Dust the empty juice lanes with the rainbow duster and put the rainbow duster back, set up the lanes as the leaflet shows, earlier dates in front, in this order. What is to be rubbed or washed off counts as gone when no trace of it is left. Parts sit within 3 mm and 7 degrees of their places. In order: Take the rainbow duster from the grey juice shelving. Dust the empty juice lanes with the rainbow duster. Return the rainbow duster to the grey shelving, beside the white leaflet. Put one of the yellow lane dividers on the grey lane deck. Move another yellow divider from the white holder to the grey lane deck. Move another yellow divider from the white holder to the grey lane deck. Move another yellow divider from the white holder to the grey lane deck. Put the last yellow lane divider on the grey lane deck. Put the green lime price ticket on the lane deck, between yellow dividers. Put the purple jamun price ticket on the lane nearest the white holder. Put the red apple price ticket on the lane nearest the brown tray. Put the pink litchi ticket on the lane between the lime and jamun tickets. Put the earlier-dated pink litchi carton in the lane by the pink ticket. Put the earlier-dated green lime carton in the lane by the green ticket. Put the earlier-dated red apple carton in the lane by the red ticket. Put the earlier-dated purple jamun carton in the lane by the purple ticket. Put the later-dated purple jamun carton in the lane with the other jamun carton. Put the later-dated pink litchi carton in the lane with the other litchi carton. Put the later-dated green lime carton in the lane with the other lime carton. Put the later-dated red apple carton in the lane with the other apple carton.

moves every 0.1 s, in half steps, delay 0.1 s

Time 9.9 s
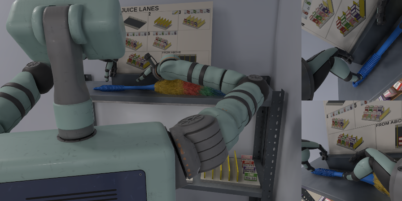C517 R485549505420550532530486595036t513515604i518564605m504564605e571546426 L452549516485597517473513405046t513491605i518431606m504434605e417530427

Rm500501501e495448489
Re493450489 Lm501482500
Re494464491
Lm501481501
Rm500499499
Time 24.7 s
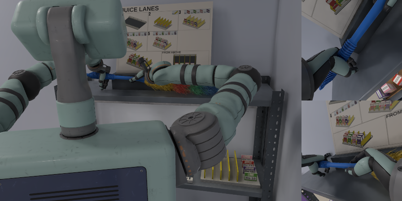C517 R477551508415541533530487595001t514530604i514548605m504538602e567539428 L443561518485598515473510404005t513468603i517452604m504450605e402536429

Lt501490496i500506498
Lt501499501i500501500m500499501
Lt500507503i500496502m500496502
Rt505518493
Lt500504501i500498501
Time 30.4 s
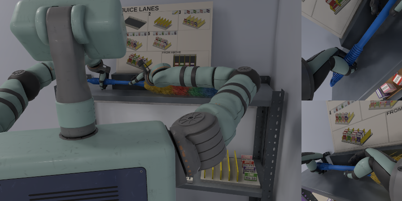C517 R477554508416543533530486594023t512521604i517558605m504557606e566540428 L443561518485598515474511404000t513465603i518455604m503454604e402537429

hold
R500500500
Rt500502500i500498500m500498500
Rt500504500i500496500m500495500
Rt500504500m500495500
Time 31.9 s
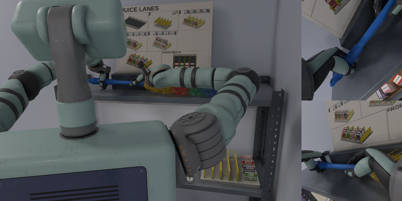C517 R477555509416543533530487594009t513527604i518551605m503545605e566541429 L443561518485598515474511404000t512465603i518453605m503455603e402536429

R496476493501500506500t501512496i499491497 L499496494502500501500t500501500i500499500m500498501
R498480492501500506500 Lt500505501i500495500m500494501
R499486494t502513496i499491497m501495498 Lt500508502i500494501m500493502
Rt502514496i500490497 Lt500508502m500494501
Rt502516495i500489496m501494498 Li500497501
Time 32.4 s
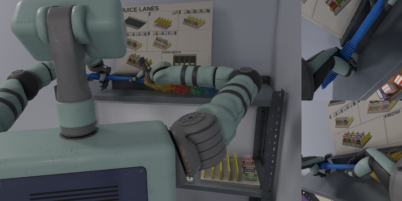C517 R477550508414539533530487594008t512527604i517550605m503545605e567540428 L443561518484597516474512404008t512470604i518449605m503449605e402536429

R497496497t502518494i500488495m500494497 Lt501498500i500501500m500503500
Rt503519493i499487495 Lt501494500i500504500
Ri499488495 Lm500505500
Li500504500m500505500
Lt500502500i500504500m500505500
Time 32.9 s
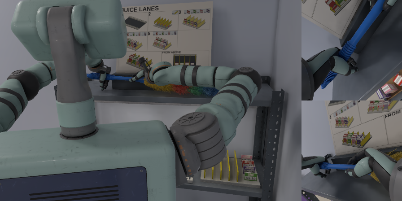C517 R477550508414539533531487594007t512527604i518549605m503544605e567540428 L443561518484597516473512404004t513468604i517451605m503452605e402536429

Li500504500m500505500
Li500505500m500504500
Lt500499500i500503500m501500500
Lt500493498i500502499m500500499
Lt501486496i500506497m500502498
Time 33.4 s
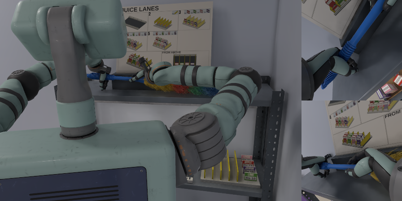C517 R477550508414539533530487594007t512527604i518549605m503544605e567540428 L443561518484597516474512404000t513469604i518456605m504457605e402536429

Lt502481492i499509495m500505497
Li499509495
Lt503485493i499510495m501505498
R497496495 L497496495t503486494
R496494491 L496496493
R496494491 L496494493m500504498
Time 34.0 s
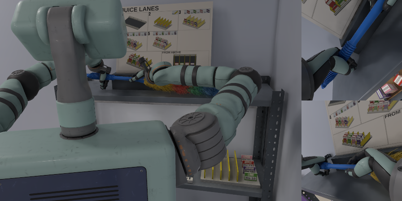C517 R477550507414539533531487594007t512527604i518549605m503544605e567540428 L443561518484597516473512404000t512462602i518457604m504459604e402536429

R496494493
L497496495
hold
hold
R494478485495498497500 L494484483495498497500
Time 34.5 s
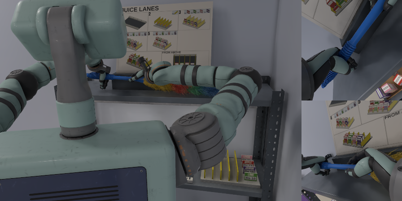C517 R476550507414539533531487594007t512527604i518549605m503544605e567540428 L443560517484597516473512404000t512461602i519457604m504459604e401536429

R491460471491496496500 L489470466488498495500
R486462450483494496500t504519493i499487495m501495498e498446482 L483474438481496497500
R479476431475492498500 L477488413473494498500
R477490421471492499500 L474498403469492499500
R479500423469492501500 L476508403467492502500
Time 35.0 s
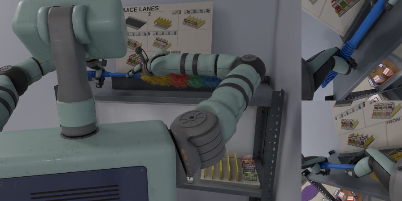C517 R474544497414545524527499596007t512527604i518550605m503544605e568530424 L440556505486599503477500403000t512461602i519457604m504459604e393532427

R479508425469492501500 L477512405467494502500
R479512425469492501500 L477516405467494502500
R476516426470492503500 L473518406468492504500
R470520429472490505500 L467518407468492506500
R461526433473488509500 L459520409469490510500
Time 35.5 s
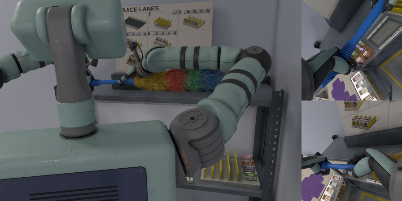C517 R468547476412547505520527594007t513527604i518549605m503544605e569525420 L434560478486596475484473405000t512461602i519457604m504459604e379528421

R452534438476488512500 L450522415472488511500
R442546450481486515500e478518528 L439526428477486514500
R436554466484484518500 L432530443482486519500
R437560485491484523500 L433532461487484524500
R441562496498486525500 L438530476494484526500
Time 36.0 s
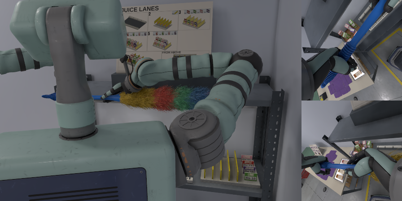C517 R454559460408535485504548588007t513527604i518550605m503544605e564529426 L419567457479586453499452412000t512461602i519457604m504459604e367523413

R451564500502486526500 L453532483500486527500
R461566499507486527500e485628532 L463534482505488528500e500496498
R475566498513488528500i498486494m500496498e494650516 L477538481511488526500
R490568500517490527500e501654494 L492542483517488527500
R506570509523490525500 L512546491521490526500
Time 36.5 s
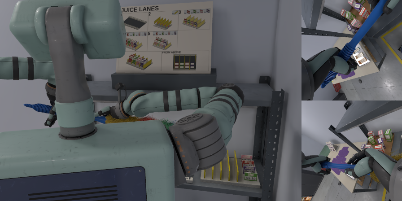C517 R441577460405513473481543588007t513527604i518550605m503544605e559558436 L406577452466581452522457412000t512461602i519457604m504459604e365522410

R524566521526490522500 L531544501524490523500
R544560537525488519500 L553546514525486517500
R560550551524486515500 L568542526526484512500
R561550555521486511500e503486503 L570548532523486509500
R554556553516490506500 L560558535516490506500
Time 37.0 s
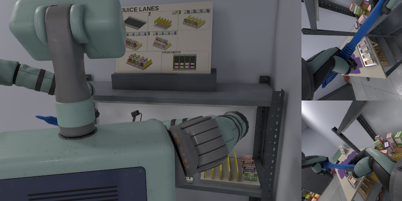C517 R449594468407503463464517592007t513527604i516550605m503544605e562574432 L416591455455582464540483410000t512461602i519457604m504459604e382521420

R534556539509494504500 L538558530511494503500
R514544525 L519546520
R502524508502500500500 L504526507
L498506499
R497496497
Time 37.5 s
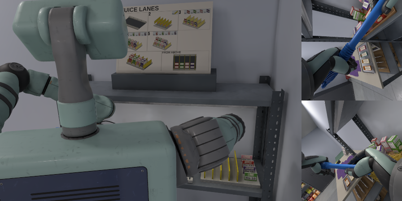C517 R458608478409503458458507591007t513527604i516550605m503544605e559578432 L426604463454583469545492411000t512461602i519457604m504459604e396530427

hold
hold
Rt502519493 L500498498
R498496500 L500498498
R498496500 L500498500
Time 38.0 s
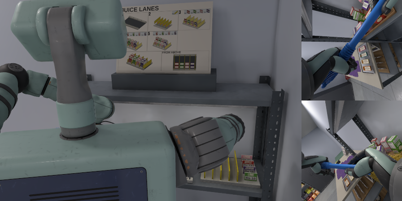C517 R458608478409503458459507591007t513527604i516550605m503544605e559578432 L426604462454583469545492411000t512461602i519457604m504459604e396531427

hold
hold
R499496496
hold
R504506501498500500500 L502504500500500502500
R516524504497500503500 L511514503499500504500
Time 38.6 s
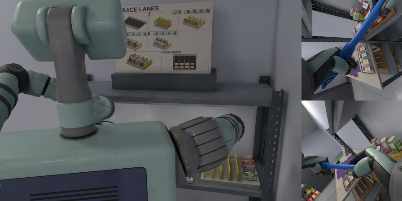C517 R458608478409503458459507591007t512527604i516550605m503544605e559578433 L426604463454584469545492411000t512461602i519457604m504459604e396531427

R520532505497500505500 L517518504498500507500e528528512
R516530504497500505500 L516516504498500507500
R494520493497494503500 L497512486497494503500
R460506473496482501500 L472504453498482499500
R438498458494474501500 L456496430497474497500
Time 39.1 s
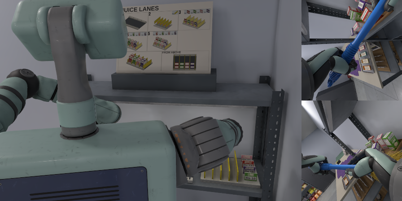C517 R461615479410499456456508590007t511527604i516550605m503544605e557582432 L429609463451580466547492412000t512461602i519457604m504459604e401535429

R429498454492470502500 L452496421495470497500
R429498454494466499500 L456496420495466497500
R433498455492464500500 L462496423495464497500e474474486
R438498458492466500500 L470496427495466497500e470482487
R443498462494468499500 L475496434495466497500
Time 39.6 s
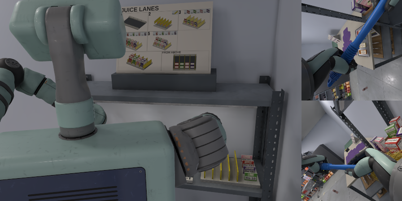C517 R444615467427500432432513573007t512527604i516550605m503544605e541578440 L418609442466580451570487430000t513461602i519457604m504459604e393526425

R448498465494468499500 L482496443495466495500
R456496472494470499500 L486494452495470495500
R467496475494478499500 L490496461498478499500
R481498480494490501500 L496496474498490500500
R501498489497504503500 L501496494500504500500e510490498
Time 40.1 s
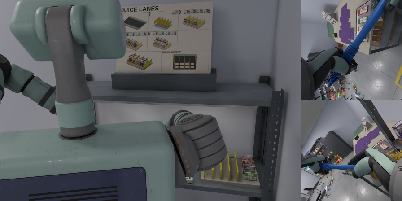C517 R432615459448500414416518551007t512527604i516550605m503544605e523577442 L413609428484579441586482453000t512461602i519457604m504459604e388522422

R524496504497518505500 L509496518500516502500e523492503
R542498519498526507500 L516496539503526505500
R552498526500532508500 L521496551503532505500
R557498531500534508500 L525496560505534503500
R562498536499536506500 L531498567505534503500
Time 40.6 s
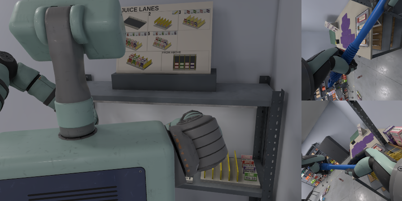C517 R438615462435500424425515564007t511527604i516550605m503545605e534577441 L415609434472579446578485439000t512461602i519457604m504459604e393521423

R565500538499536506500 L534498572505536505500
R565498540502536508500 L539498575507534502500e523534517
R566498541502534508500 L543496574507532502500e521540518
R565500540501530506500 L544496571507530502500
R546500528499524506500 L532498554504524501500
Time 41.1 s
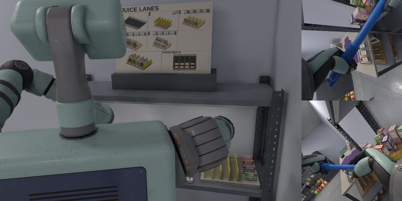C517 R455615474414500449449509586007t511527604i516550605m503545605e553581434 L425609455454580461554490417000t512461602i519457604m504459604e401529427

R515498511497514505500 L506498525502514500500
R481498488497500503500 L481496490501500498500
R452498471495486503500 L458496455499486496500
R435498460492476502500 L447496435497476497500
R427498456492472502500 L447496427495470497500
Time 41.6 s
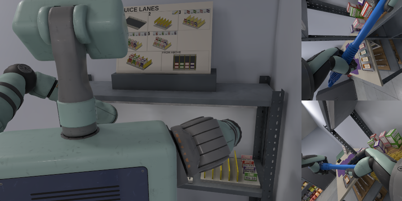C517 R456615476411500454454509588007t511527604i516550605m503545605e555582433 L425609459452580465549491413000t513461602i519457604m504459604e399530427

R427498456494470501500t502519493m501497498 L450496424495468497500
R428498458494468499500 L455496425495466497500e465478484
R431498461492468500500 L460496430493466498500e463484484
R436498464492468500500 L466496436493466498500
R443498469494470499500 L472496443495468495500
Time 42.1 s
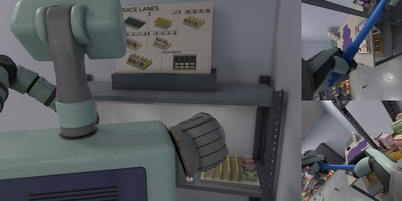C517 R438615464428500430431515571007t511527604i516550605m503545605e537578441 L412609439467580450572486432000t513461602i519457604m504459604e389523423

R450496471494472499500 L478496452497472497500
R463496474494480501500 L486496460498478499500
R480496476497490503500 L492496469
R493498481 L497496478498496500500
hold
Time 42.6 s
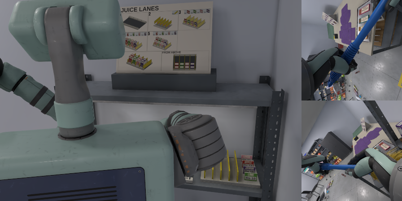C517 R426615457445500416418518554007t511527604i516550605m503545605e521577442 L407609427482579442584482449000t513461602i519457604m504459604e384519419

hold
R501498498
hold
R511498501497506503500 L504498507500506500500
R530498511497518505500 L512496524502518501500
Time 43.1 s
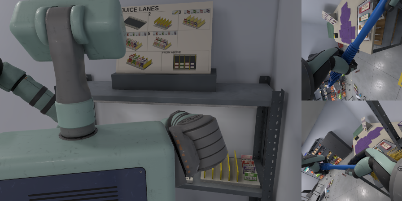C517 R426615456445500416418518554007t511528604i516550605m503545605e521577442 L407609426482579441585482450000t513461602i519457604m504459604e384519419

R548498519499526506500 L522496540505526503500
R560498524499530506500 L531496550505530505500e523518517
R565498529500532508500 L537496557503532505500
R568498535502534508500 L541496564505532503500
R571500536502534508500t504518493i501485494 L544498570507532502500
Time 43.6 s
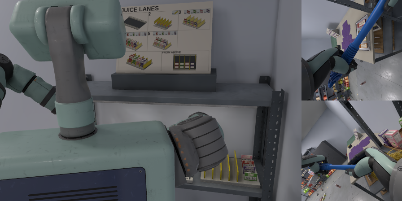C517 R438615463427500431432514572007t511528604i516550605m504546605e539579440 L412609438466579450571486431000t513461602i519457604m504459604e390523423

R571500538502532508500 L546498571505532503500
R571498538501532506500 L550496568504530501500
R569498537499530506500 L549496566506528501500e529538518
R550498521499522506500 L538498544506522501500
R519500495 L512498507
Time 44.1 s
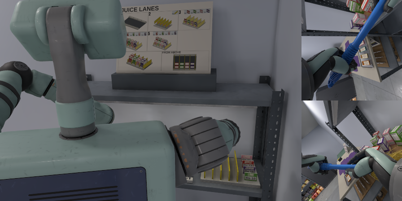C517 R457615475410501456456509589007t511528604i518550605m504546605e557583432 L425609458451580465548491413000t512461602i519457604m504459604e400530427

R484500477497498505500 L484496475500498500500
R451498469495486503500 L456496455498486499500
R430498466492478502500 L441496443497478497500
R420498466492474502500 L437496437495474495500
R420498466492472502500 L437496437495470497500e453482483
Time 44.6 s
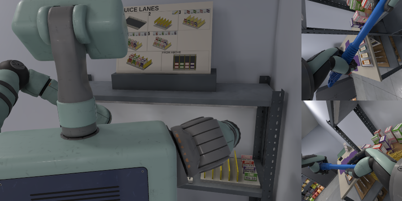C517 R451615470413500451451510587007t511528604i518550605m504546605e554583433 L420609452453580463552491415000t513461602i519457604m504459604e395527426

R419498464492472502500 L441496436495468497500
R423498465494472501500t504519493m500496499 L445496437493470496500
R428498468494472499500 L453496442493470498500i498511495
R434496473492474500500 L458496448495472497500
R441496477492476502500 L464496455495474497500
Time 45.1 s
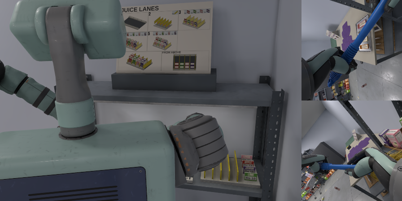C517 R430615460429500430431516570007t512527604i518550605m503545605e532579441 L405609435469580448572485433000t512461602i519457604m504459604e382522420

R455498476494482501500 L473496459498480499500
R474498469 L482496461498490499500
R503496477497502505500 L501496477498502500500
R534496498498514507500 L522496507501514504500e517506512
R557498515500522508500 L537496532503522505500e528512520
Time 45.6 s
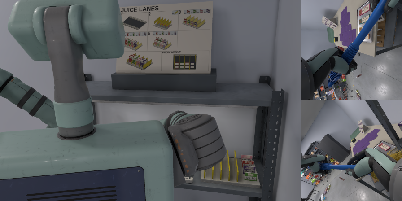C517 R421615454438500421423518561007t512527604i518549605m503545606e522578442 L399609426477579443579482442000t512461602i518457604m504459604e376520416

R569498522500526508500 L544496545503524505500
R576498525500530508500 L549496550505526503500
R579498528500530508500 L553496555505530503500
R581498529502530508500t505519493 L556498558505530503500
R581498529502530508500 L558498560507528502500
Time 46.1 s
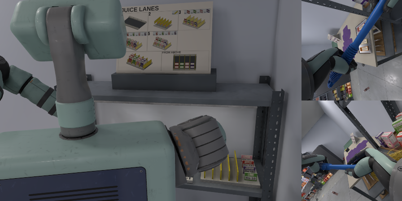C517 R438615461421500439439513578007t512527604i518549605m503545606e544581438 L410609439461580454564487424000t512461602i518457604m504459604e388523422

R579498530502528508500 L559496557507526502500e538528520
R575498529502524508500 L559496554504524501500e537530518
R553498516499518506500 L542498535504518499500e523520511
R521498493 L513498501504510499500t502487494
R484498475497498505500 L481498474502498500500
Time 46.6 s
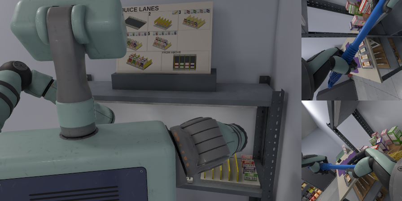C517 R457615470409500459459508591007t512527604i518549605m503545606e561585428 L425609454450580467545492411000t512461602i518457604m504459604e399529427

R449498469495488503500 L454498456498486499500
R429498470492482502500 L438496447495480497500
R421498470492478502500 L433496444495476497500
R419498471494474501500 L435498444495474497500e450486481
R419498471494474501500 L437496444495472497500e443490479
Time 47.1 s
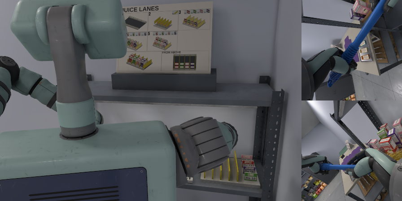C517 R444615462415500448448511585007t512527604i518549605m503545606e552584434 L414609443456580460555490417000t512461602i518457604m504459604e390524423

R419498473492474500500 L441496444495472497500
R425498473492474500500 L446496447495472497500
R432498476494476499500 L452496454495474497500
R437496480494478501500 L459496461495478497500
R454496482494484501500 L471496466497484497500
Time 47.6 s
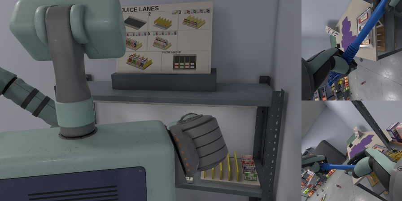C517 R423615454431500428429517568007t512527604i518549605m503545606e528579442 L398609429471580447574484435000t512461602i518457604m504459604e376521417

R477498481 L483496473498492499500
R492498485 L496496483
R502496491497500505500 L504496491500500502500
hold
R504498499 L502496500
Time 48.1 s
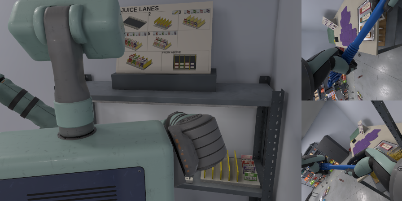C517 R416615451437500422424518562007t512527604i518549605m503545606e520578442 L394609423476579444579482441000t512461602i518457604m504459604e371520413

hold
R515498502497506503500 L510498506500504500500
R539498509497516505500 L526498520502514501500
R562498516500522508500 L541496533503522503500e537510524
R575498519500524508500 L553496540505524505500e546512528
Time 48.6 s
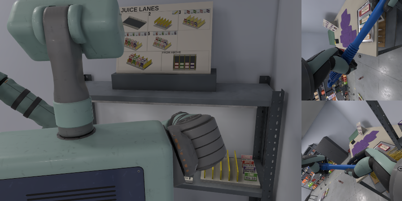C517 R419615452433500426427518566007t512527604i518549605m503545606e525579442 L396609425473579446576483437000t512461602i518457604m504459604e374520415

R581498521500526508500 L559496545505526505500e548512527
R584498523502528508500 L562496551505528503500e550514527
R584498525502528508500 L562498553507526502500e549518525
R585498526500528508500 L563496555507526502500
R580498526502526508500 L562498553504526501500
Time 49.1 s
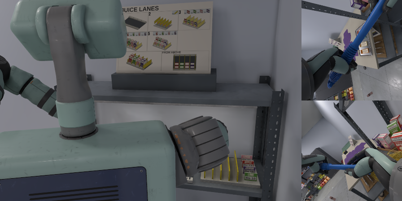C517 R441615459417501444445512583007t512527604i518549605m503545606e549584435 L411609439457580458558489420000t512461602i518457604m504459604e388523423

R578498524502524508500 L562496551504524501500
R557500515499518506500 L545496532504516501500
R524500496 L518498506504508499500
R486498483497498505500 L485498481501498498500
R449498476495488503500t506519493 L454496462498488499500
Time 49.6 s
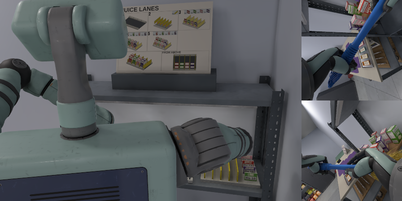C517 R457615465409500460460508591007t512527604i518549605m503545606e563587426 L425609450449580468544492410000t512461602i518457604m504459604e398527426

R425498473494480501500 L437496452495480497500e449486486
R419498473494478501500 L431498447495476495500e444490483
R417498471492476502500 L431498445495474497500e443486479
R417498471492474500500 L433496444495472497500e447488476
R419498473492476500500 L438496447495474497500e444486473
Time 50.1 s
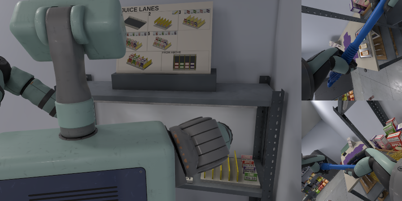C517 R438615457417500444444512582007t513527604i518549605m503545606e548585435 L409609437458580458559488420000t512461602i518457604m504459604e385523422

R422498476494476501500 L445496452495476497500e448492474
R429498478494478501500 L450496457495476497500e452496473
R436496481494480499500 L456496462495476497500e456498474
R453496483494484501500 L468496469498482499500e468498479
R475496483 L484496475e483498488
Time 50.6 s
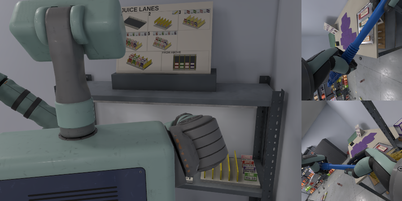C517 R418615451433500426427518566007t513527604i518549605m503544606e524579442 L394609424473579446575482437000t512461602i518457604m504459604e371521414

R508498490497504503500 L506496490500504502500
R542496502499514504500 L530496513501514504500
R565496513500522508500 L549496531503520505500
R577498518500524508500 L557496539503522505500
R581498521502526508500 L558496543505524503500m500504498
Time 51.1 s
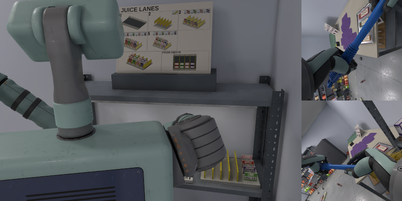C517 R421615450429500430431516570007t513527604i518549605m503545606e530580441 L396609425469579448572484433000t512461602i518457604m504459604e374520416

R586498522502528508500 L561496547505528503500e548512527
R586498522500528508500e591540453 L566498550505528503500e552518528
R586498524502526508500 L566498550506526501500e553518524
R584500525502524508500 L566498550506524501500e550518521
R580500524502524508500 L565496548505522503500e548520519
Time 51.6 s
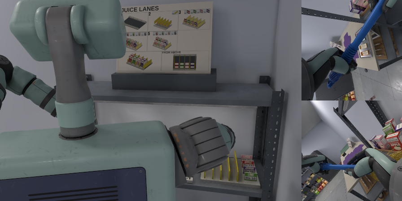C517 R444615458414501449449510585007t513527604i518549605m503545606e554587431 L414609439455580461554489416000t512461602i518457604m504459604e390524423

R560498516499518506500t504519493i499485493 L547496534504516501500
R528498505 L520498514
hold
R498500499499502504500
Li498512495
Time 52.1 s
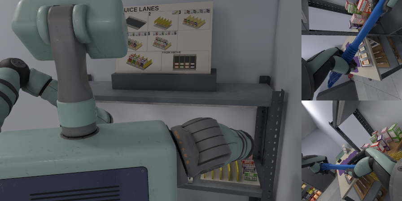C517 R456615462409500459460508591007t512527604i517549605m503545606e564589425 L424609447449580468544492410000t512461602i518457604m504459604e398527426

R501498498
R501484494 L497482495501502498500
R495458487498502500500 L491460488501502496500i502515493
R483434482497502497500 L477440483499502494500t502487494
R468416479494504493500 L461426485496504491500t503486494i502513494
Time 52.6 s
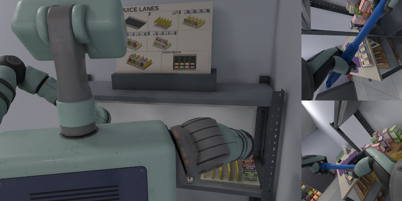C517 R455611462408501460460509591007t512527604i517549605m503545606e565588424 L423605446451581469543492410000t512461602i515456605m504460604e395523424

R457416486488508493500 L450426498489506488500i499511495e416476461
R450428498479512491500 L441436519479510489500m500504498e411502466
R454436507474512488500 L444446530474512488500e423514472
R467436510475512483500 L458450529473512484500i498511495
R485432506477510481500 L475450523475512481500i498512494m501505498
